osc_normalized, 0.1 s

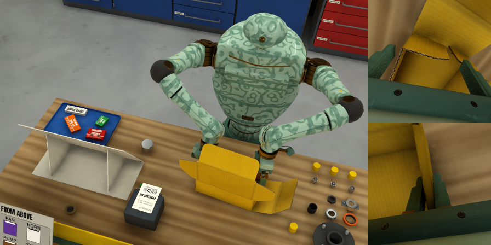R 557 -134 34, 37 -7 -92, -11 -99 3, 14. L 536 96 80, 11 -1 -99, 99 10 11, 108. Base. Camera 1459 7 1359, -65 -16 -75, -25 97 1

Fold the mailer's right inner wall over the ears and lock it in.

[0.000, 0.000, 0.000, 0.000, 0.000, 0.000, 0.77, 0.000, 0.000, 0.000, 0.000, 0.000, 0.000, -0.97, 0.000, 0.000, 0.000]
